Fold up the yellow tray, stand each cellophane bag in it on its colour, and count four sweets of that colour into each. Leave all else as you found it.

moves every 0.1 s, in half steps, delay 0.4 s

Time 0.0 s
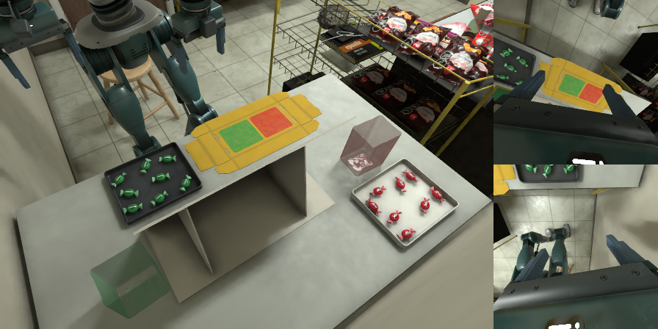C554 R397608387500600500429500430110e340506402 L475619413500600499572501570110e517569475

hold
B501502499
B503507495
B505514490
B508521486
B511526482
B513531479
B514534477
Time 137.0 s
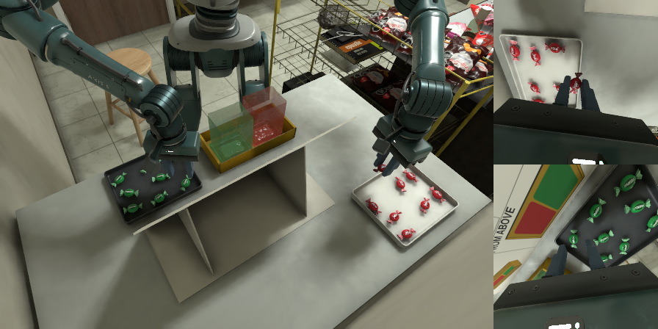C554 R463653351500600500400500506036e401568380 L582643355501600499468501595020e602577427

L394470566502550501500
L380486554502548501500
L376496549502546501500
L375500544502544501500
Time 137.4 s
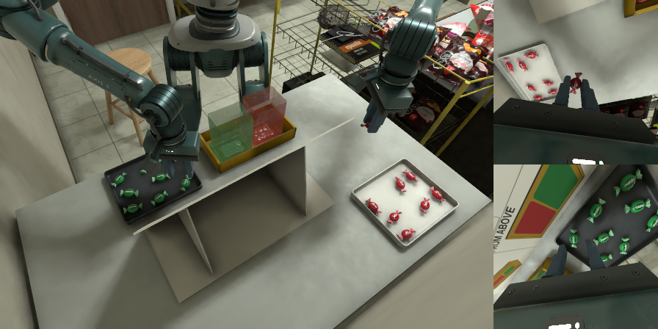C554 R463652351500600500400500506036e401568380 L570628372500600499502501600020e608571437

L377502545503544499500e460506429
L378502543500544500500
L381500543500542500500
L396500536502536501500
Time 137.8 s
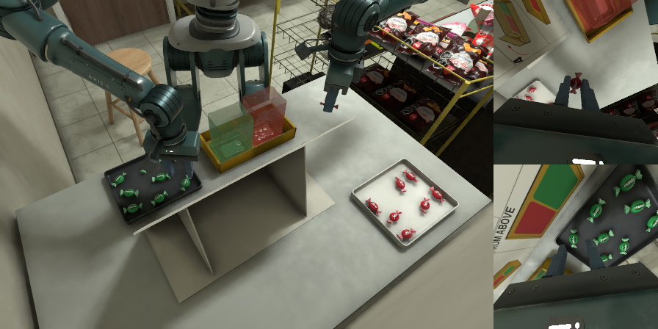C554 R463653351500600500400500506036e401568380 L544626383500600499535500594020e604573429

L422500529502526501500
L457500515501514503500
hold
hold
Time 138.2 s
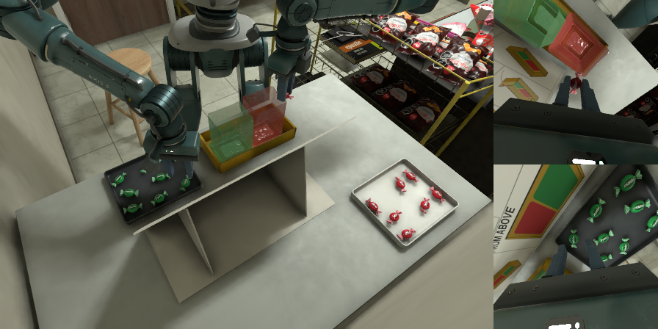C554 R463653351500600500400500506036e401568380 L520626392501600500561500579020e592575413

L501500498500500500500
L500504500
L499528502
L501556503
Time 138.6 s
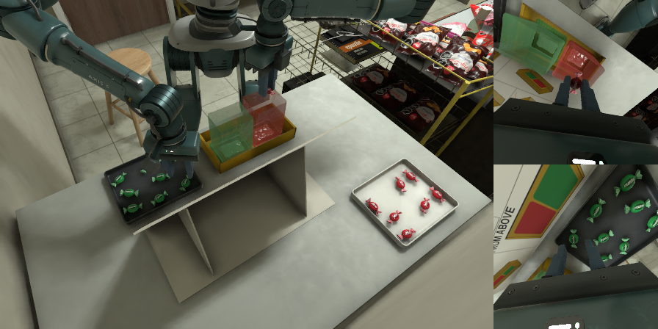C554 R463653351500600500400500506036e401568380 L515626394500600500566500575020e588575410

L502580501
L500594500
L500594500
L500582500500500500511
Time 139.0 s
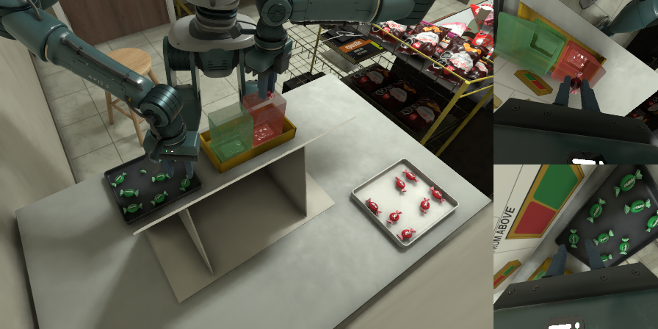C554 R463653351500600500400500506036e401568380 L515632394500600500566500575020e588578410

L500556500
L500530500
hold
hold
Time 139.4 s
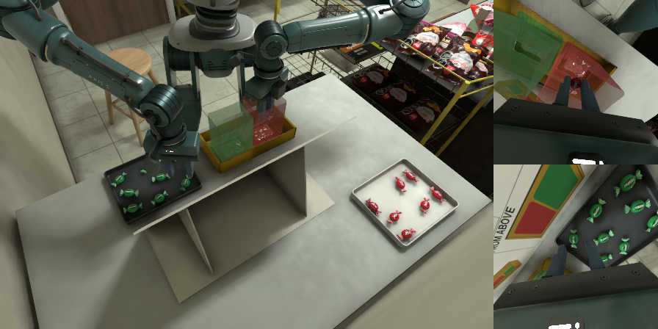C554 R463653351500600500400500506036e401568380 L515650394500600501566500575022e587587413

hold
hold
L500500500
hold
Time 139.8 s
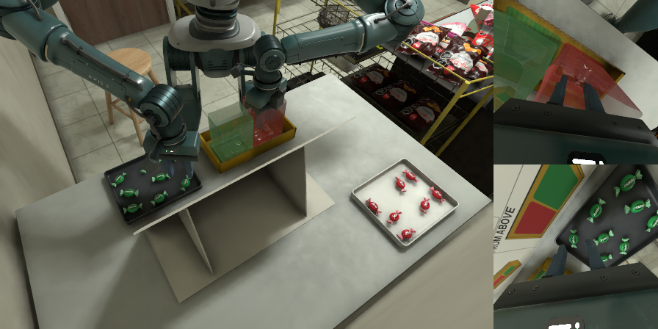C554 R463653351500600500400500506036e401568380 L515654394500600500566500575031e587589413

hold
L500466500
L500428500
L501394498e509442486
L506382502500496500505
L535402505500480500500
L571438512500460500500
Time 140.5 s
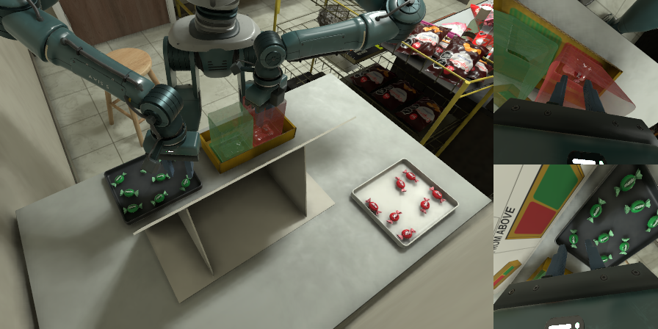C554 R463653351500600500400500506036e401568380 L515647394500600500566500575031e588586412

L607474511500438500500
L627498505500424500500
L633516485501416498500
L630528464501414498500
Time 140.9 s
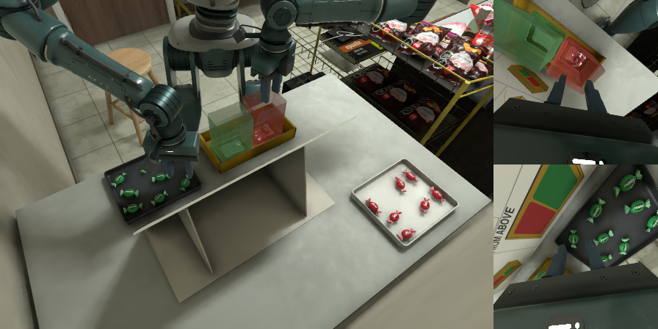C554 R463653351500600500400500506036e401568380 L522628395500600500555500584036e594575416

L620538439500414500500
L609544422500418500500
L602546413500420500500
L599546411498420499500
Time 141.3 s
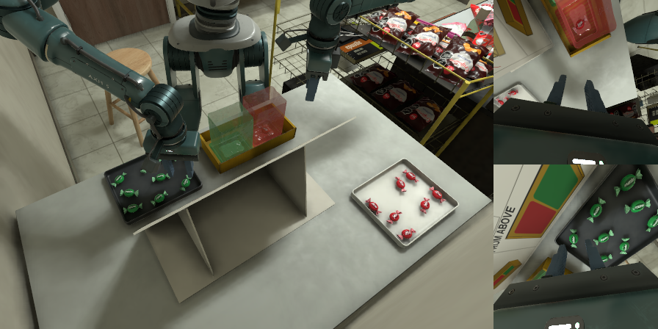C554 R463653351500600500400500506036e401568380 L549630392500600500499500600036e608573438

L599548411498420499500e488510471
L597548410498420499500
L598546408498420499500
L596546412501424498500
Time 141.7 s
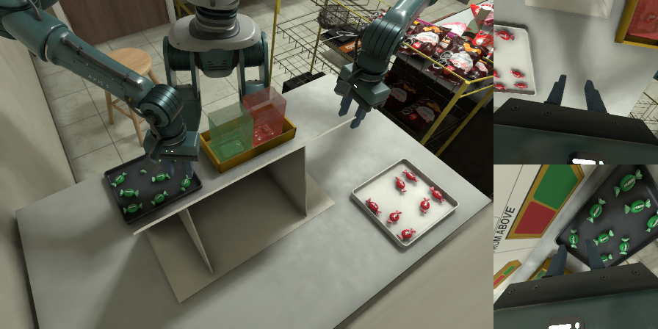C554 R463653351500600500400500506036e401568380 L571639375499600500443499582036e608575440

L582540424500434500500
L560532439498450499500
L532518464498472499500
hold
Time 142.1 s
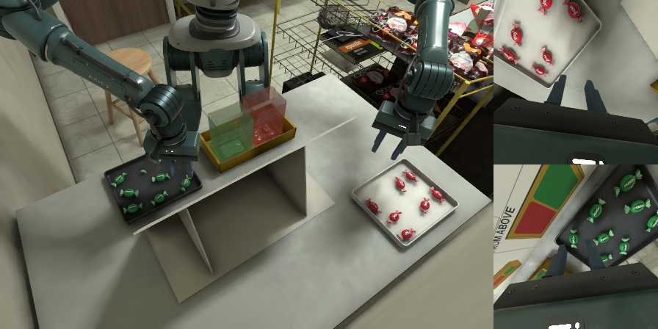C554 R463653351500600500400500506036e401568380 L592649357500600501407499538036e603579430

hold
hold
hold
hold
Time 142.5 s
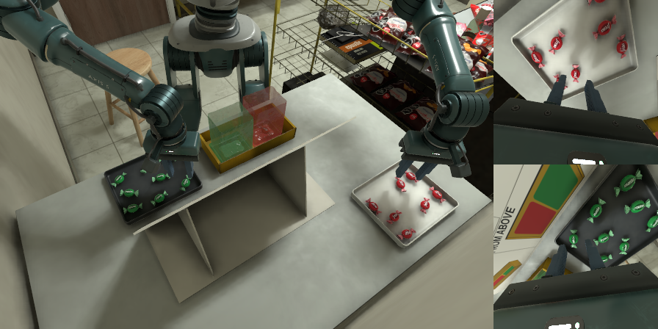C554 R463653351500600500400500506036e401568380 L601653349499600500401499514036e598581423

hold
L497500498
hold
hold
hold
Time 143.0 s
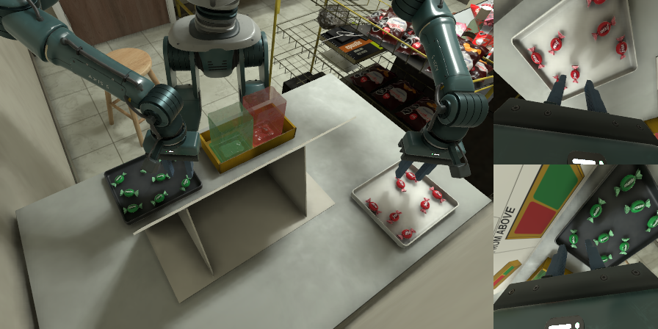C554 R463653351500600500400500506036e401568380 L601653349500600500401500515036e598581423

L501520503
L501540503500504500500
L502552501
L503548499498504499496
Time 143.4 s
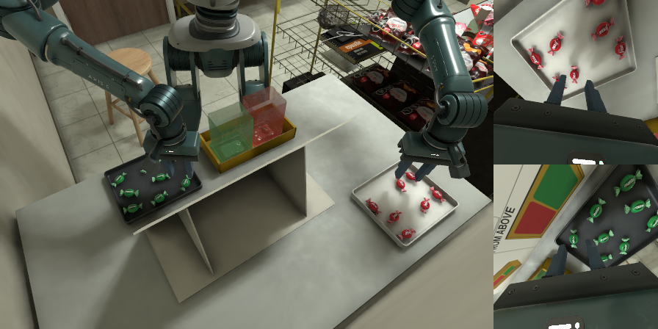C554 R463653351500600500400500506036e401568380 L600653349500600500401500515036e598581422

L502532501
L500514500500502500496
hold
L500500500500500500496
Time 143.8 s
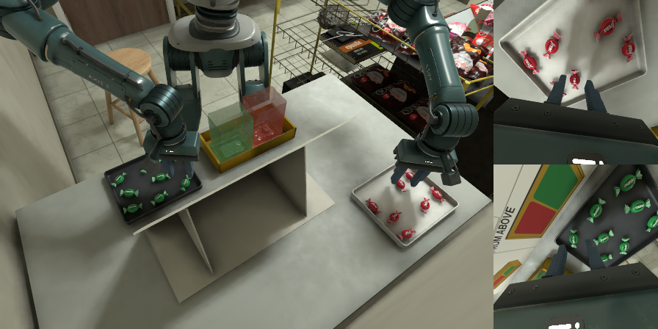C554 R463653351500600500400500506036e401568380 L601662349500600500402500517033e596585421

hold
L500500500500500500496
L500500500
L500500500500500500496
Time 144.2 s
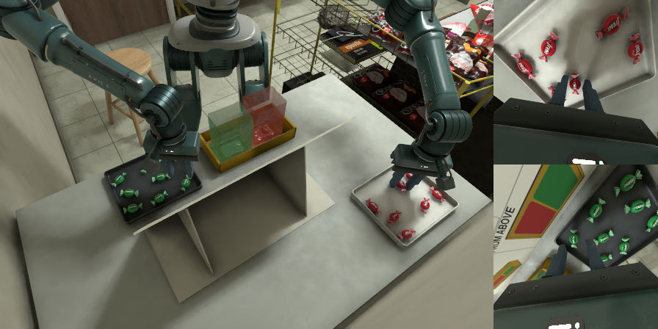C554 R463653351500600500400500506036e401568380 L600664349500600500402500518025e595586421

hold
L500500500500500500496
L500500500500500500505
hold
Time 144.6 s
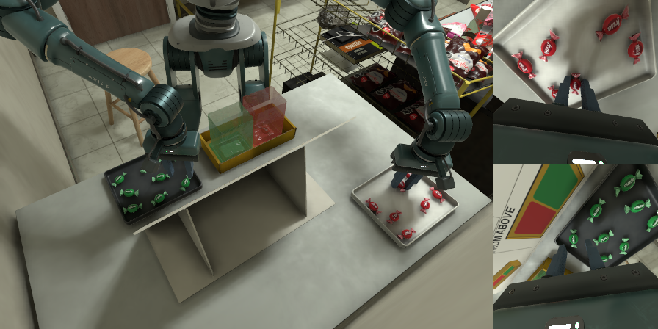C554 R463653351500600500400500506036e401568380 L601664349500600500402500518020e595586421

hold
hold
L502500501
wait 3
L499468502
L490438505500498500500
L462420519500494500500
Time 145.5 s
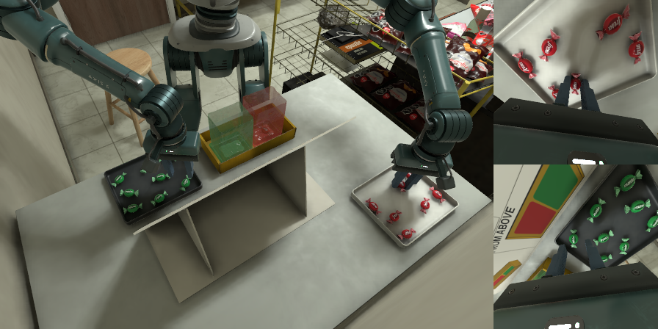C554 R463653351500600500400500506036e401568380 L601664350500600500402500518020e595586421

L433420535500490500500
L411424547503488499500
L399430554503486499500
L394434556502484501500
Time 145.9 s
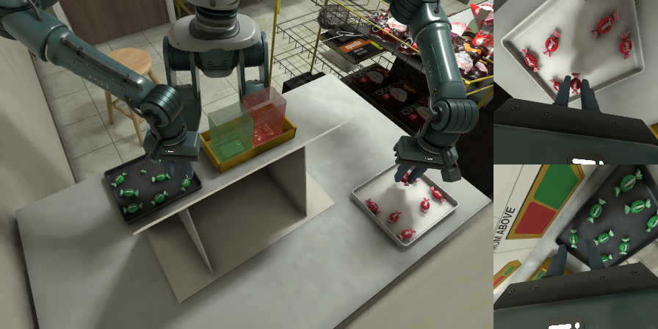C554 R463653351500600500400500506036e401568380 L597654351500600499401500516020e599582425

L394436556502484501500
L394442556502484501500
L388450557502484501500e496484488
L384462559502484501500
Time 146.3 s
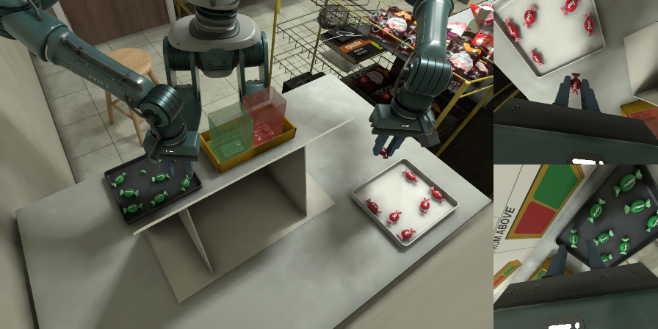C554 R463653351500600500400500506036e401568380 L578639361501600499400501506020e605576432

L381474560502486501500
L380486561502486501500
L380496561502484501500
L380500561500484500500
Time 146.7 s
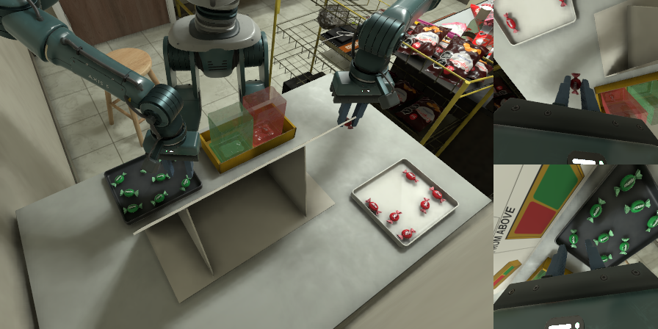C554 R463652351500600500400500506036e401568380 L555628373501600499400500495020e604573430

L384504559500486500500
L405522549500488500500
L431546534502490501500
L462576519e475536487
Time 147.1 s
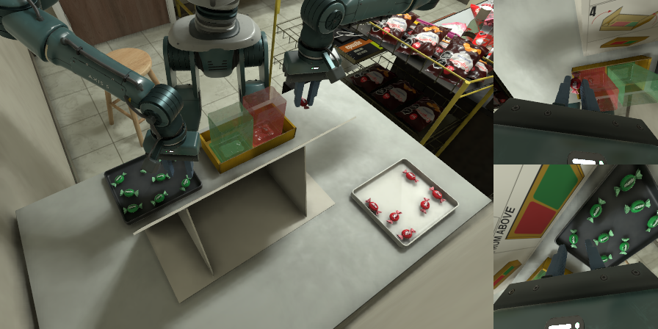C554 R463653351500600500400500506036e401568380 L530626386500600500401500484020e597576420

L487596506
L500600500
L501590498500500500511
L500560500
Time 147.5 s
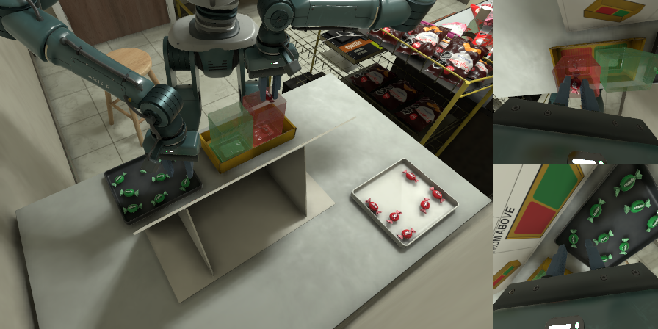C554 R463653351500600500400500506036e401568380 L515635394500600500403500478020e588583411

L500532500
L500510500497500501500
hold
hold
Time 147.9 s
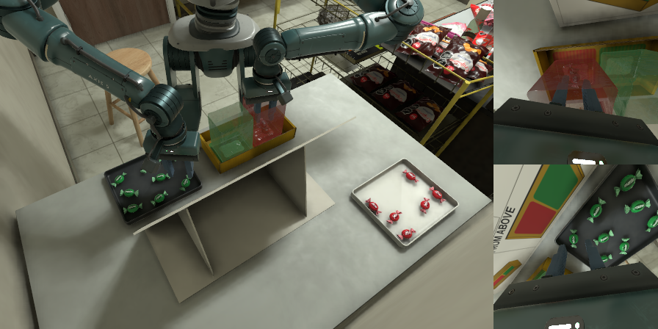C554 R463653351500600500400500506036e401568380 L514653394500600501403501478031e586591414

L501500498
hold
hold
hold
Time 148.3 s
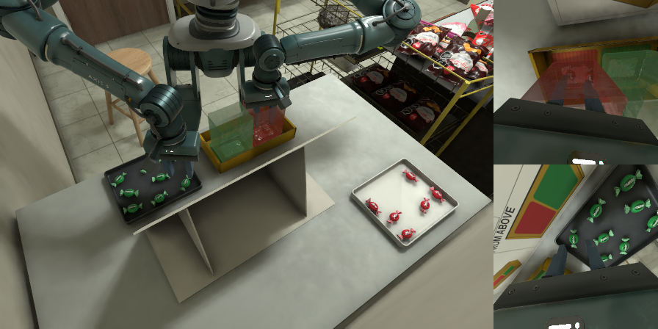C554 R463653351500600500400500506036e401568380 L514654394500600500402500478031e587591414

L500466500
L500428500
L500394500
L506382499500500500505
L534402488500496500500
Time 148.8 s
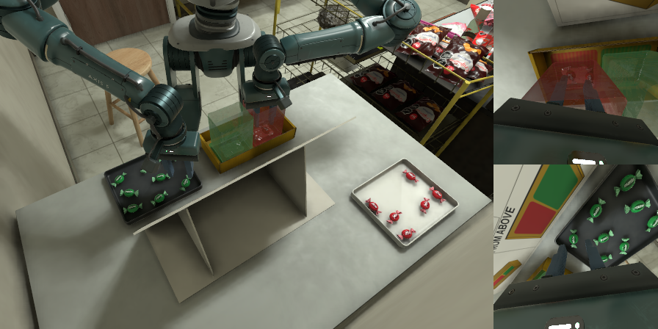C554 R463653351500600500400500506036e401568380 L514654394500600500403500478031e587591414

L565438475503492499500e546452532
L598476461503488499500
L618502452500486500500
L628518448500486500500
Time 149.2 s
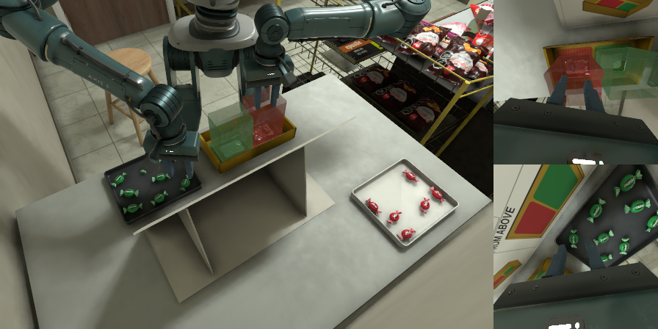C554 R463653351500600500400500506036e401568380 L515632394500600499403500478036e590581413

L628528448500486500500
L626538447500484500500
L625542449500484500500
L624546451500484500500
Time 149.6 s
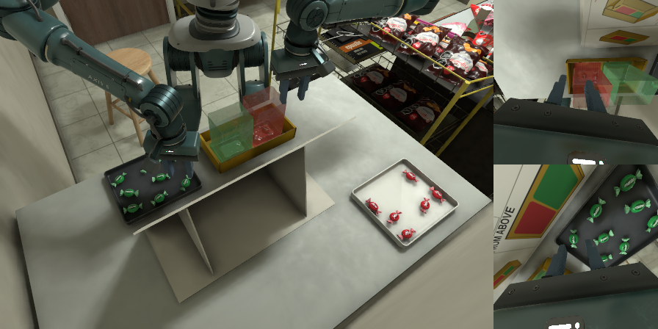C554 R463653351500600500400500506036e401568380 L537628385500600500405500469036e602576426

L622546450498486499500
L622546450498486499500
L620546448498484499500e495504492
L620546448498484499500
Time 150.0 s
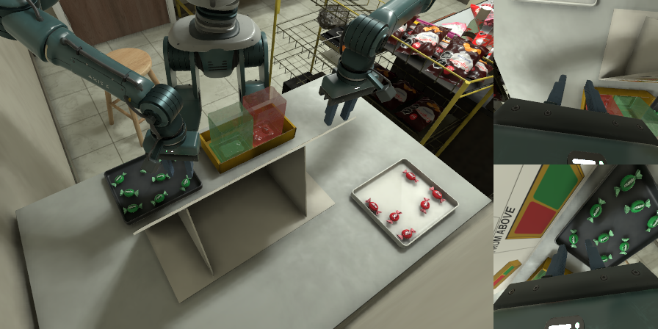C554 R463653351500600500400500506036e401568380 L563636374499600501409500459036e607576436

L618544449498486499500
L602540456500488500500
L576530466498490499500
L541518481
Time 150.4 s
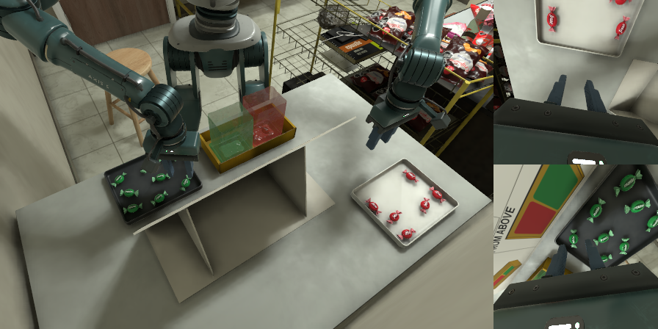C554 R463652351500600500400500506036e401568380 L589645364500600500414500449036e606578435

L513506491
hold
hold
hold
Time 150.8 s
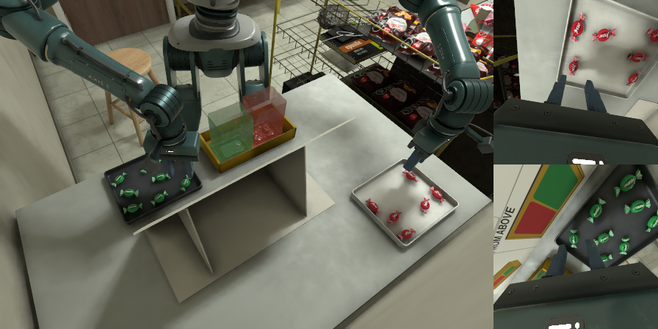C554 R463653351500600500400500506036e401568380 L609653356500600500419500442036e602581429

hold
L498500499
hold
hold
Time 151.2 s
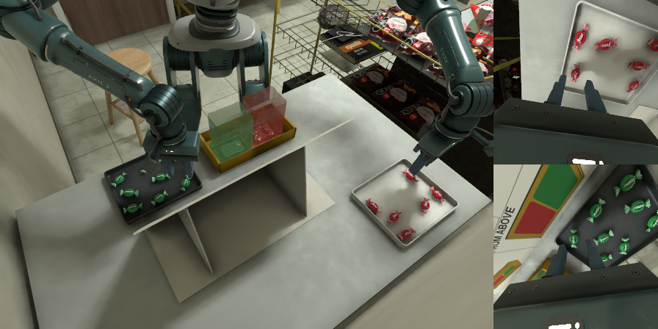C554 R463653351500600500400500506036e401568380 L609653356500600500419500442036e602581429

hold
L500520500500500500496
L500540500500502500500
L500552500502504501496
L502548501500504500496
L500532500
